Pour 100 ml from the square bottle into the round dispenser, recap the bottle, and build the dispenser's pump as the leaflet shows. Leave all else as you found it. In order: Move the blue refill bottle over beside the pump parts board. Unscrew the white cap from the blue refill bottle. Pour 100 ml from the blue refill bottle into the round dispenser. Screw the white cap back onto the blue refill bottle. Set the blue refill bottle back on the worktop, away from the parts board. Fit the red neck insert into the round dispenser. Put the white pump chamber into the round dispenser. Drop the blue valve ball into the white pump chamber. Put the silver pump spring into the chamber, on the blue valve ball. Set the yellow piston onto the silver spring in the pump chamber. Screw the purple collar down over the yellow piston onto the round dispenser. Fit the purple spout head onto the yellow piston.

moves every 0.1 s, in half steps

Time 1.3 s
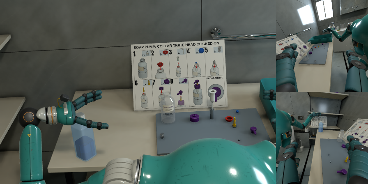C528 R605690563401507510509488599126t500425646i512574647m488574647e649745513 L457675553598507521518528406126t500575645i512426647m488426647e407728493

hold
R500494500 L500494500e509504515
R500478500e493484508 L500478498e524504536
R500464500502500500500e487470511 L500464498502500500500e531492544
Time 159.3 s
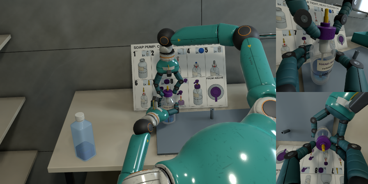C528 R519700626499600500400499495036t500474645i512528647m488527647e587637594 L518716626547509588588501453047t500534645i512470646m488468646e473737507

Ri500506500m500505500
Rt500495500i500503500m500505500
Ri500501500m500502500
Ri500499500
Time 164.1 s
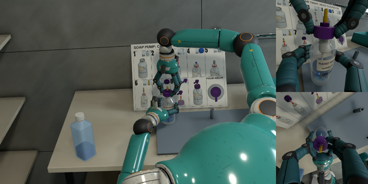C528 R519701626499600500581501441030t500471645i512517647m488519647e588645598 L518717627547509588588500453047t500533645i512470646m488468646e473736507

R500500500500604500500t500524491i500481492m500480492
R500500502500580500500t500527490i500479491m500478491e501488494
R500500502500552502500t500529488i500477489m500475489
R502500502500540500500t500531487i500476489m500474489
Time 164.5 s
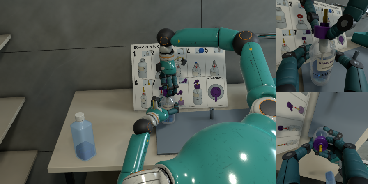C528 R519701626499600500533500406029t500471645i512517646m488519647e588643597 L518716627547509588588500453047t500533645i512470647m488468646e473736507

R502500502500536500500
R502500502502536500500
R502502502502536500500
R502502502500536500500
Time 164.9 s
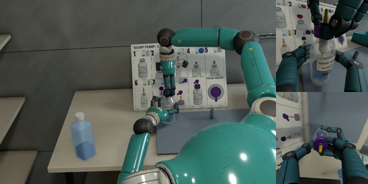C528 R519701626499600500507500400029t500472645i512517646m488519647e588643597 L518716627547509588588500452047t500533645i512470647m488468646e473736507

R502500502500538500500
R502502502502538500500
R502502502502536498500
R502502502500536498500
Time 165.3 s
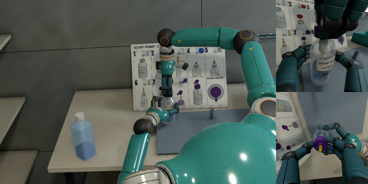C528 R519701626499600500479500402029t500472645i512517646m488519647e588642596 L518716627547509588588501452047t500533645i512470647m488468646e473736507

R502502502500538500500
R504502502502538500500e500490496
R504502502502536498500
R502502502500536498500
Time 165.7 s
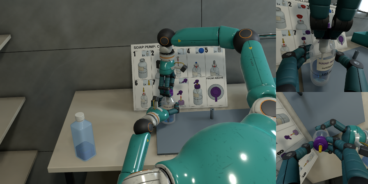C528 R519701625499600500452499412029t500472645i512517646m488519647e588641596 L519716627547509588588501452047t500533645i512470647m488468646e473736507

R502502502500538498500
R504502502502538498500
R504502502502536498500
R504502502500536500500
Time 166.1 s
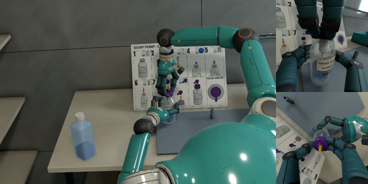C528 R518701625499600500430499429029t500472645i512517646m488519647e587640596 L519716627547509588588501452047t500533645i512470647m488468646e473736507

R504502502500536500500
R506502502500536498500
R504502500500538498500
R504502500500538498500
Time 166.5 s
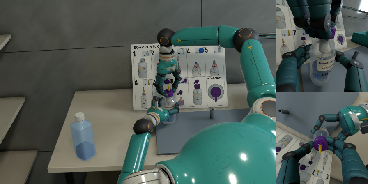C528 R518701626498600500413498451029t500472645i512517646m488519647e587640595 L519716627547509588588501452047t500533645i512470647m488468646e473736507

R504502502500536496500
R504502502500536496500e492490495
R504502500500538498500
R506502501500538498500
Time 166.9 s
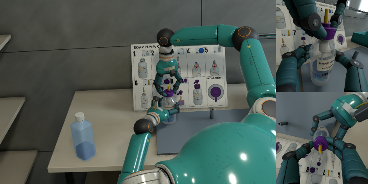C528 R518701626498600500403498477029t500472645i512517646m488519647e587638595 L519716626547509588588501452047t500534645i512470647m488468646e473736507

R506502501500534498500
R504502500500526498500
R504502500500516498500
R506502501500508498500
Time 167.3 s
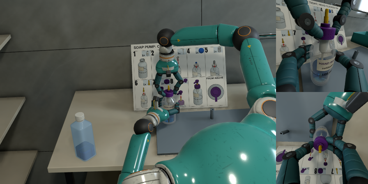C528 R518701626498600500400498496029t500472645i512517646m488519647e587638594 L519716626547509588588501452047t500534645i512470647m488468646e473736507

hold
hold
R504502500
R500500500500500500500
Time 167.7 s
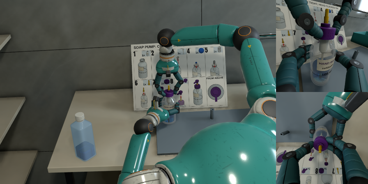C528 R518701626498600500400498498029t500472645i512517646m488519647e587637594 L519716626547509588588501452047t500534645i512470647m488468646e473736507

hold
hold
hold
R500500500500500500500
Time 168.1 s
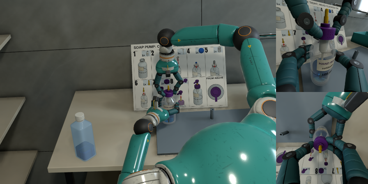C528 R518701626497600500400497498029t500472645i512517646m488519647e587638594 L519716626547509588588501452047t500534645i512470646m488468646e473737507

hold
hold
hold
Rt500529489i500477490m500475490
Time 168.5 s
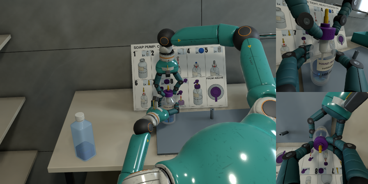C528 R518701626497600500400497499029t500472645i512517646m488519647e587638594 L518716626547509588588501452047t500534645i512470646m488468646e473736507

Rt500514496i500488496m500488496
Rt500499500i500500501m500500501
Rt500498500i500501500m500501500
Rt500497500i500502500m500502500
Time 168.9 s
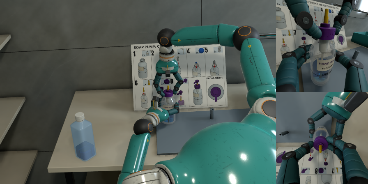C528 R518701626497600500400497499033t500470645i512519647m488521648e587638594 L518716626547509588588501453047t500534645i512470646m488468646e473737507

Rt500497500i500503499m500503499
Rt500494500i500511499m500511499
Rt500497500i500513499m500512499
Rt500500501i500512499
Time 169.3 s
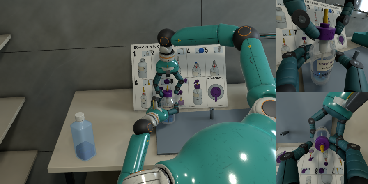C528 R518701626497600500400497498044t500466645i512526647m488527647e587638594 L518717626547509588588500453047t500533645i512470646m488468646e473737507

Rt500502500i500504500m500503500
Rt500502500m500499500
R502500500500484496500
R504502500500462496500i500499500
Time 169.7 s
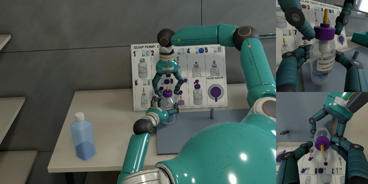C528 R518701626498600500400498494048t500467645i512533646m488532646e587638594 L518717626547509588588500453047t500533645i512470646m488468646e473737507

R504502500500434498500i500499500
R504500500500410500500
R502500500500396500500
R500500500502392498500e500508504
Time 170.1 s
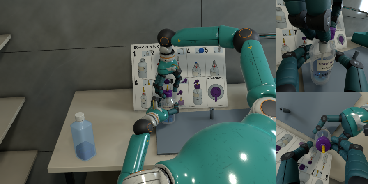C528 R519701626499600500417499445048t500467645i512532646m488532646e588641596 L518717626547509588588500453047t500533645i512470646m488468646e473737507

R500500500502392500500
R500498500500392500500
R500500500500392500500
R500500502500390500500e500508504
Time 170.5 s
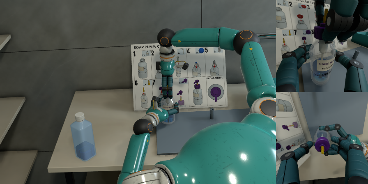C528 R519701626499600500493500400048t500467645i512532646m488532646e588643597 L518717626547509588588500453047t500533645i512470646m488468646e473737507

R500500502500390500500
R500500500502392498500
R500500500502392500500
R498500500500392500500
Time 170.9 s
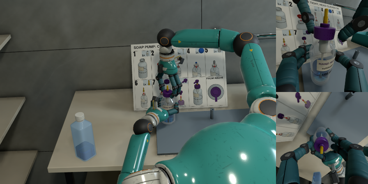C528 R519701626499600500561501421048t500467645i512532646m488532646e588645598 L518717626547509588588500453047t500533645i512470646m488468646e473736507

R498500500500392500500e498506502
R500500500500392500500
R500498500502392500500
R500500500502392500500
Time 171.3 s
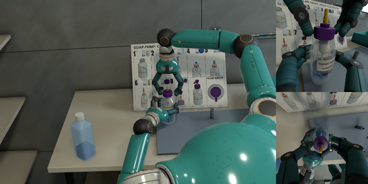C528 R519701626499600500600501501048t500467645i512532646m488532646e588647598 L518716626547509588588500453047t500533645i512470646m488468646e473737507

R498500500500392500500e500506502
R500500500500392498500
R498500500502390498500
R500502500502390500500
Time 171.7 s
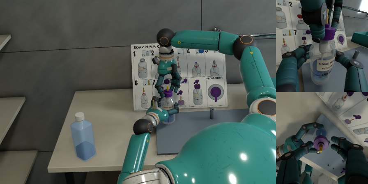C528 R518701626500600500568500574048t500467645i512532646m488532646e588649599 L518716626547509588588500453047t500533645i512470646m488468646e473737507

R500500498500392500500e500504502
R500498498500392500500
R498500500500392500500
R500502500500392498500
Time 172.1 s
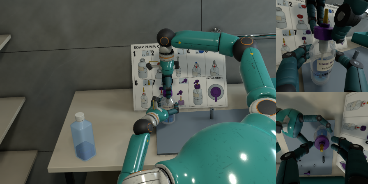C528 R518701626499600500492500600048t500467645i512532646m488532646e588651600 L518716626547509588588500453047t500533645i512470646m488468646e473737507

R500500500500392500500
R500500498500392500500e502502500
R502500500502416500500
R500498500502452500500
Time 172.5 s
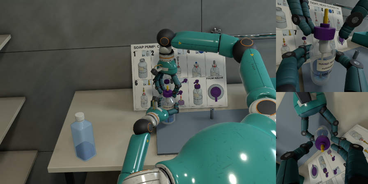C528 R518701626499600500430499572048t500467645i512532646m488532646e588652600 L518717626547509588588500453047t500533645i512470646m488468646e473737507

R500500500500480500500
hold
hold
Rt500505500i500495500m500495500
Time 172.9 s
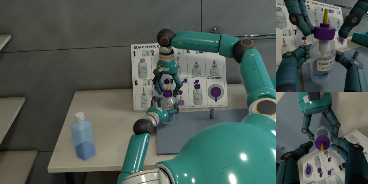C528 R518701626499600500421499561048t500467645i512532646m488532646e588652600 L518716626547509588588500453047t500533645i512470646m488468646e473737507

hold
Rm500495500
Rt500505500i500496500m500495500
Ri500496500m500495500
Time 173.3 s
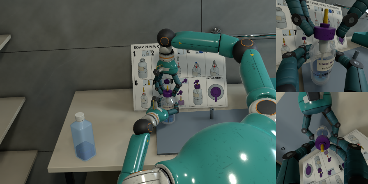C528 R518701626499600500421499561037t500472645i512527646m488526646e588652600 L518716626547509588588500453047t500533645i512470646m488468646e473737507

Rt500504500i500496500m500495500
Rt500500501i500500501m500499500
Rt500512496i500491497m500491497
Rt500524490i500482494m500482494
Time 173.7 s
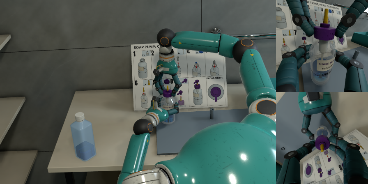C528 R518701626499600500421499561033t500475646i512525647m488524647e588652600 L518716626547509588588500453047t500533645i512470646m488468646e473737507

Rt500531485i500476491m500476491
hold
Ri500476491m500476491
hold
